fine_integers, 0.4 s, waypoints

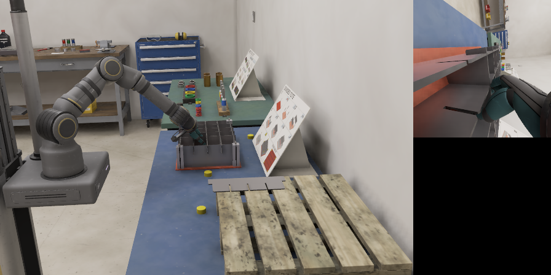R 535 350 851, 57 10 -81, -10 99 6, 19, tips 12 24 104, 20 58 105, 6 55 105. Base. Camera 493 -1344 1444, 3 95 -32, 100 -5 -3
53493,35029,85076,-990,25199,1118,1942,1228,2437,10411,1960,5806,10465,635,5473,10478,0,0,0

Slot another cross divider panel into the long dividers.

53385,35090,86017,-1024,25175,1087,1909,1230,2398,10417,2021,5565,10570,531,5521,10482,10,9,2
